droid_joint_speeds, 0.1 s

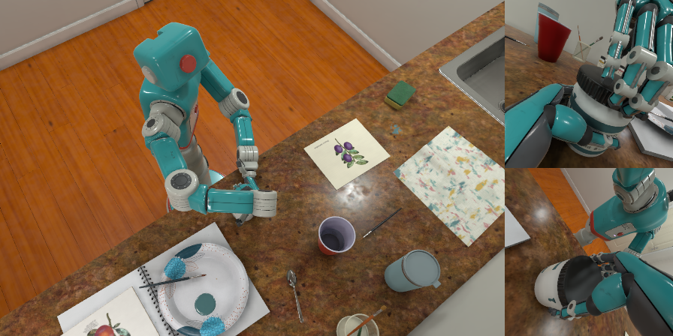R joints 122 61 -117 69 132 -115 -125, 303 -289 81, 0 0 -100, -74 67 0, 63, tips 9 -7 81, 16 70 82, 4 70 83, -7 69 80, -18 64 70. L joints 56 -17 -71 64 55 -16 71, 305 -285 34, -38 -91 -19, -92 39 0, 63, tips 12 7 81, 14 -70 82, 4 -67 84, -8 -68 81, -19 -69 67. Torso joints 325. Camera 390 -631 1028, -7 43 -90, 99 17 0

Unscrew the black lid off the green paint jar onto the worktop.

[0.00, 0.00, 0.00, 0.00, 0.00, 0.00, 0.00, 0.17, 0.010, 0.000, 0.000, 0.000, 0.000, 0.000, 0.000, 0.000, 0.000, 0.000, 0.000, 0.000, 0.000, 0.000, 0.000, 0.00, 0.00, 0.00, 0.00, 0.00, 0.00, 0.00, 0.19, 0.000, 0.000, 0.000, 0.000, 0.000, 0.000, 0.000, 0.000, 0.000, 0.000, 0.000, 0.000, 0.000, 0.000, 0.000, 0.000]
